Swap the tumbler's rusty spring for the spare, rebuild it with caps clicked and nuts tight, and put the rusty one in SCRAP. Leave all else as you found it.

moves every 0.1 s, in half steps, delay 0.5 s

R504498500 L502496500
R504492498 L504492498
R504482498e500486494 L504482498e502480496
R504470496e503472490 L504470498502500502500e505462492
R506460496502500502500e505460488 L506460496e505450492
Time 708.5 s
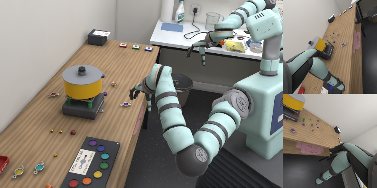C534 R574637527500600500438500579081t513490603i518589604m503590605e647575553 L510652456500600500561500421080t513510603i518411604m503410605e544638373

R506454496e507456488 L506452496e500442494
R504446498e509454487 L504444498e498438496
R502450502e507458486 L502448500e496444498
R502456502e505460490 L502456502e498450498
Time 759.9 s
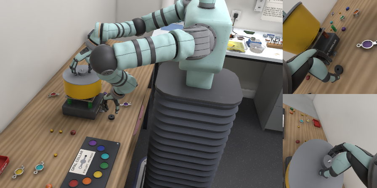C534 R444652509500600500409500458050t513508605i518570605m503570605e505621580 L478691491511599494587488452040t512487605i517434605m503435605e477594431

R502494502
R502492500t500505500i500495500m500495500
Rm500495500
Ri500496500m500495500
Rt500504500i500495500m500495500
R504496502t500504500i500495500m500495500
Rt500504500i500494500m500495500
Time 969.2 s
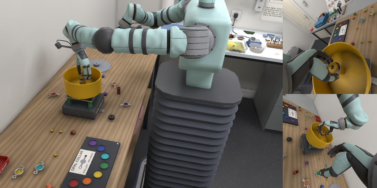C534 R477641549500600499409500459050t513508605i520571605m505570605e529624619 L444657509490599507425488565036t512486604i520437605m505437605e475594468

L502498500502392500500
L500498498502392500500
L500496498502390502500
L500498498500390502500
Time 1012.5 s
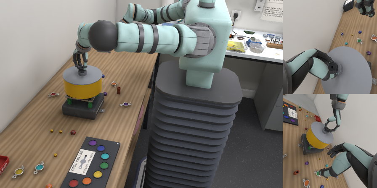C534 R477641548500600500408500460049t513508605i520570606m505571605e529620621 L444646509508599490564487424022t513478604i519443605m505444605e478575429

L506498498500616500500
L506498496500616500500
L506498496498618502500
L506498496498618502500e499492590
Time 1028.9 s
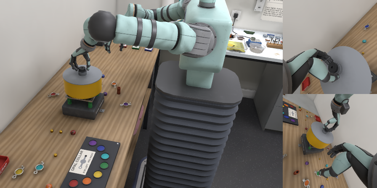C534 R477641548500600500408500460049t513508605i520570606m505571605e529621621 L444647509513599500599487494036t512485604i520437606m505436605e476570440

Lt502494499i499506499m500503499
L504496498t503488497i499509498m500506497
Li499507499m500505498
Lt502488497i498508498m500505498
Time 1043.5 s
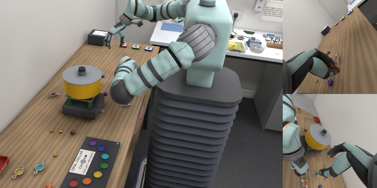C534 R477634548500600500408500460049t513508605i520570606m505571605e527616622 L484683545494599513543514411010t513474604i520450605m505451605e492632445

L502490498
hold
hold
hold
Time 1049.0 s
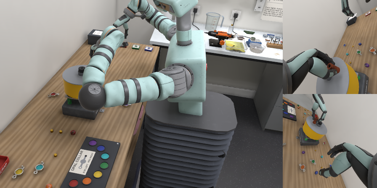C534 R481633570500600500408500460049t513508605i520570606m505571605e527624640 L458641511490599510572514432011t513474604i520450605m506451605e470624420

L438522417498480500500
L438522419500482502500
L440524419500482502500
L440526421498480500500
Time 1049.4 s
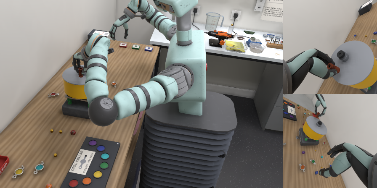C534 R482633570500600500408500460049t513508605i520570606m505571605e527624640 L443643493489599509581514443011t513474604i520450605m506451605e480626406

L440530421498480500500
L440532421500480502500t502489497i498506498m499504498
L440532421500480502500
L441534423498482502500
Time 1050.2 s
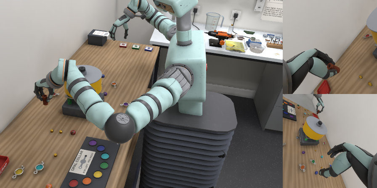C534 R481633570500600500408500460049t513508605i520570606m505571605e527624640 L414655456487599505594514469011t513474604i520450605m506451605e493631394

L443542430500482502500
L443546430498480502500
L447546436498482502500
L454544444498484502500
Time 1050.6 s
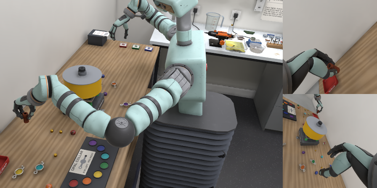C534 R481633570500600500408500460049t513508605i520570606m505571605e527624640 L401664438487599503598513482011t513474604i520450605m505451605e492635395

L465538457500486502500
L478530474500490502500
L487520487498494502500t500489497i499506498
R504496502 L494512498498496500500
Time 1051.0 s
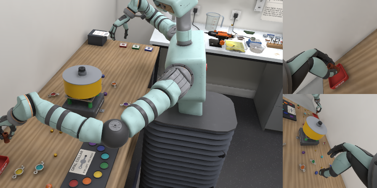C534 R481633570500600500408500460049t513508605i520570606m505571605e527624640 L387674421487599501599513497011t514474604i520450605m505451605e487641400

L498506500
hold
L502498504500500502500
hold
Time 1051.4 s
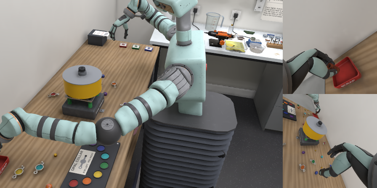C534 R481633570500600500408500460049t513508605i520570606m505571605e527624640 L379683410486599500599514507011t514474604i520450605m505451605e482645406

hold
hold
hold
hold
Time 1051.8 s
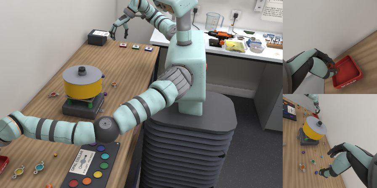C534 R482633570500600500408500460049t513508605i520570606m505571605e527624640 L378686409487599499599513508011t513474604i520450605m505451605e481645408

hold
L504494502
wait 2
L502498502t499489497
L498514506
L491530507
L494534506
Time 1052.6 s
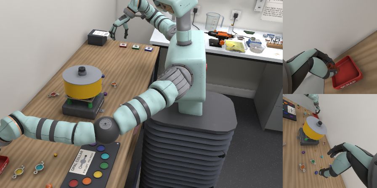C534 R481633570500600500408500460049t513508605i520570606m505571605e527624640 L378686410486599499599514508011t513474604i520450605m505451605e481646408

L500530504
L504520500
L504510500
L504504500
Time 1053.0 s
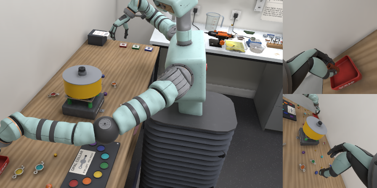C534 R482633570500600500408500460049t513508605i520570606m505571605e527624640 L377688410486599499599514508011t512474604i520450605m505450605e480646409

hold
hold
Lt501492498i499504499m500503499
Lt500497500i500501500m500501500
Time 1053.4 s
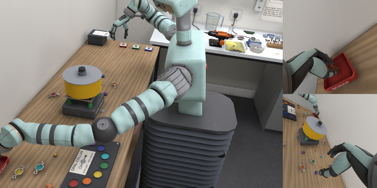C534 R481633570500600500408500460049t513508605i520570606m505571605e527624640 L376695411486599499599514508011t512474604i520450605m505450605e479649412

Lt500501500i500499500m500499500
Lt500501500i500499500
Lt500502500i500498500m500498500
Lt500502500i500498500m500498500
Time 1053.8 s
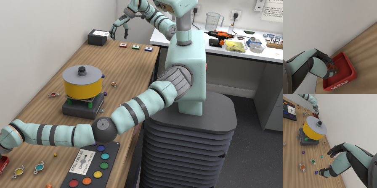C534 R482633570500600500408500460049t513508605i520570606m505571605e527624640 L376696411486599499599514508011t511474604i520450605m505450605e479650412

Lt500506500i500494500m500493500
Lt501507500i500492500m500491500
Lt501505500
hold
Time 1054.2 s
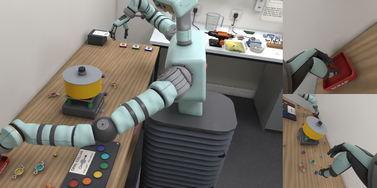C534 R482633570500600500408500460049t513508605i520570606m505571605e527624640 L376696411486599499599514508014t511475605i520448606m505449605e479650413

hold
hold
L504492502
L504472502
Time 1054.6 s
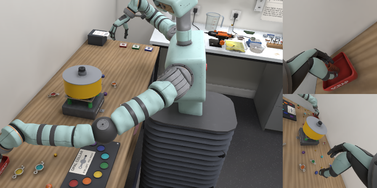C534 R482633570500600500408500460049t513508605i520570606m505571605e527624640 L376696411486599499599514508027t512481605i520442606m505441606e479650412

L504452500
L510442499500502498500
L522440498500504496500
L549440492502508496500
L575442485502512496500
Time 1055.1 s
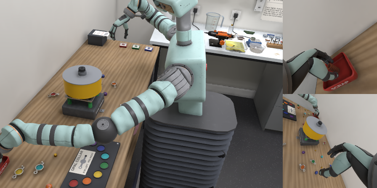C534 R481633570500600500408500460049t513508605i520570606m505571605e527624640 L376695411486599499599514508031t512482605i520439606m505439606e479650412

L592448481500514494500
L598456479501514492500
L600460481501512492500
L600464481501512492500
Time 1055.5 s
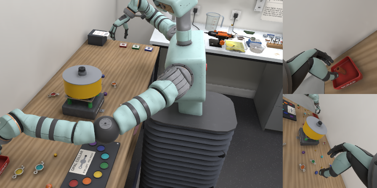C534 R481633570500600500408500460049t513508605i520570606m505571605e527624640 L379683410488599499599512506031t512482605i520439606m505439606e481645408

L602468479501514492500
L602468477501514492500
L591474491503516490500e552318524
L574478497501512492500e522312560
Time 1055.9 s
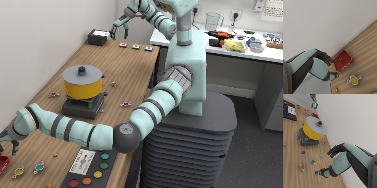C534 R482633570500600500408500460049t513508605i520570606m505571605e527624640 L399673406491600500600509497031t512482605i520439606m505439606e496638392

L559478488498504496500e521388548
L547482485500502498500
L533490486500502498500
L523492490500502498500
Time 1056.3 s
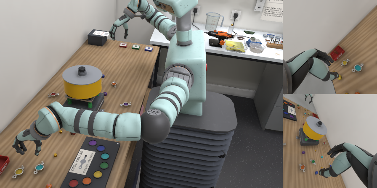C534 R482633570500600500408500460049t513508605i520570606m505571605e527624640 L421667402497600500599504486031t512482605i520439606m505439606e515617383

L514496497
L508494501
L504494500
hold
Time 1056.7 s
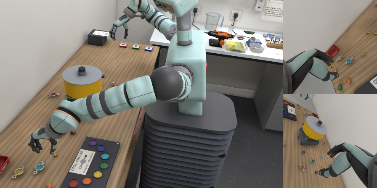C534 R481633570500600500408500460049t513508605i520570606m505571605e527625640 L432664400499600500598501482031t512482605i520439606m505439606e521589393

hold
hold
hold
hold
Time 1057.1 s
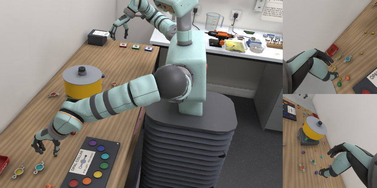C534 R482633570500600500408500460049t513508605i520570606m505571605e527624640 L435663399500600500598500481031t512482605i520439606m505439606e523587393

hold
hold
hold
hold
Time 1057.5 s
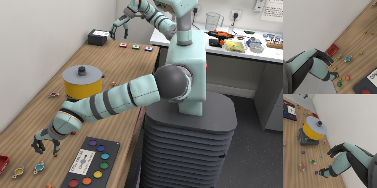C534 R481633570500600500408500460049t513508605i520570606m505571605e527624640 L434663399500600500598500481031t512482605i520439606m505439606e523588393

hold
hold
hold
hold
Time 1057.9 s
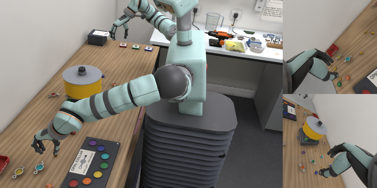C534 R482633570500600500408500460049t513508605i520570606m505571605e527624640 L434663399500600500598500481031t512482605i520439606m505439606e523588393

done
